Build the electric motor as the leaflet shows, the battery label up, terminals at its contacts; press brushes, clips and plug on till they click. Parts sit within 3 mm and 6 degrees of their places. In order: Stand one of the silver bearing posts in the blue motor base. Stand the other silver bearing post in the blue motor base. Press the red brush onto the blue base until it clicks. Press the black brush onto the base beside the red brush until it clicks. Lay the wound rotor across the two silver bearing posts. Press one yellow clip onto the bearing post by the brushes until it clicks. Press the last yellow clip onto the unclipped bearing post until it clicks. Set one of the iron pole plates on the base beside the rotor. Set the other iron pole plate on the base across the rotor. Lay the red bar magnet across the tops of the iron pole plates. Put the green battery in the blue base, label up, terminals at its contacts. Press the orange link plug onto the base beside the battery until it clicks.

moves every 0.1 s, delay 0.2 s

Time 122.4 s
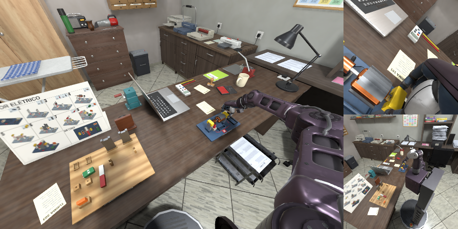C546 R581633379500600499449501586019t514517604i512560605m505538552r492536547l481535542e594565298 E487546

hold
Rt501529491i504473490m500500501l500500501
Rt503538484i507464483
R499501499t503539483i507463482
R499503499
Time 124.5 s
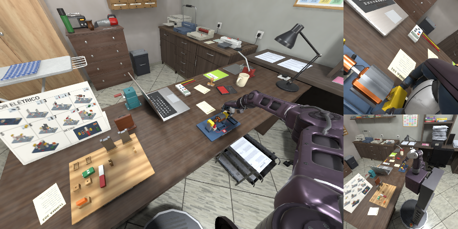C546 R581633379500600499449501586018t513518604i512560605m505538552r492536547l482535543e594566298 E487546

hold
hold
Rt502529490i505472489
R499497499t500509498i501491498
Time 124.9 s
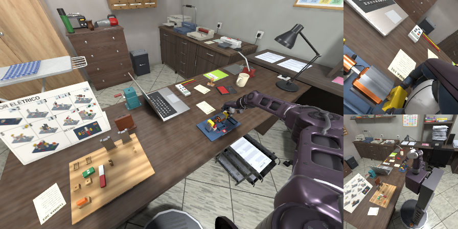C546 R581633379500600499448501586018t513518604i512560605m505538552r492536547l482535543e594566298 E487546

Rt500499500i500501500
R499496499t500497500i500503500
Rt500494500i500505500m500500501
R499496499t500490499i501510500m500499504r500498502l500500502
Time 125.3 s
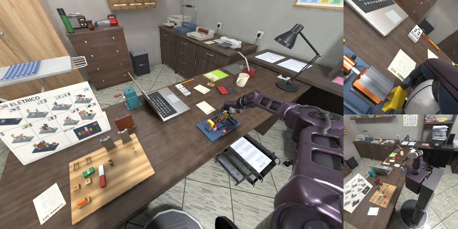C546 R581633379500600499449501586022t513516605i512562605m505538552r492536547l482535543e594566298 E487546

R499492499t500493500i501508500m500500505r500498505l500498504
R498486498t500497500i501503500m500500505r500499504l500499503
R491482496t499501500i500499500m500500505r500500503l501498504
R482482493m500500504r500500502l500499503
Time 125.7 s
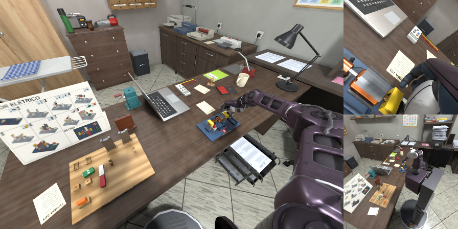C546 R581630379500600500448501586033t513508604i513570605m505537557r492534551l482534546e595564297 E487546

R468483490m500499504
R457485487t500501500r500500502e505484496
R448487485l500500501e502483499
R445489484r500500502
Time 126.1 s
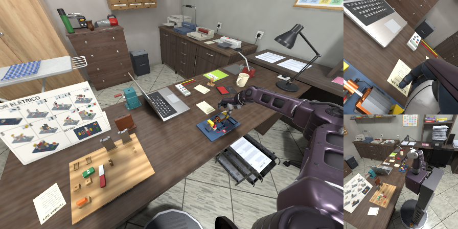C546 R569623375501600500449501586031t512509604i512569605m505536562r492534553l482533549e597558295 E487546

R444490483l501500501
R445491483
R444493483500499501500r500500501
R443493484e485494515
